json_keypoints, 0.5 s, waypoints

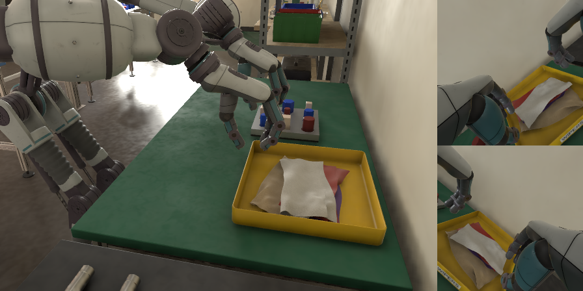R 761 -401 982, 14 0 -99, 98 16 14, 30, tips 21 33 153, 30 84 154, 6 83 154. L 759 -192 984, 14 0 -99, -98 15 -14, 30, tips 22 -33 154, 30 -84 155, 6 -83 155. Base. Camera 840 -1034 1303, -20 86 -47, 97 23 0
{"right": {"points": [744.9, -400.7, 1101.2, 736.7, -404.5, 979.0, 785.9, -396.6, 985.8], "thumb": [21.3, 32.8, 153.0], "index": [29.8, 83.5, 154.3], "middle": [5.7, 83.4, 154.5]}, "left": {"points": [741.6, -192.3, 1102.7, 734.3, -188.5, 980.4, 783.3, -196.2, 987.4], "thumb": [21.5, -32.9, 153.7], "index": [29.9, -83.5, 154.8], "middle": [6.1, -83.3, 154.7]}, "base": [0.0, 0.0, 0.000]}

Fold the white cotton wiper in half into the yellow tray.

{"right": {"points": [710.7, -388.6, 1110.9, 686.6, -394.8, 986.4, 768.0, -382.5, 997.7], "thumb": [21.1, 14.6, 153.0], "index": [29.9, 101.5, 154.3], "middle": [5.6, 101.3, 154.5]}, "left": {"points": [708.9, -165.6, 1112.8, 687.2, -159.8, 988.4, 765.1, -171.4, 999.7], "thumb": [21.4, -16.4, 153.7], "index": [29.9, -99.4, 154.8], "middle": [6.0, -99.7, 154.7]}}
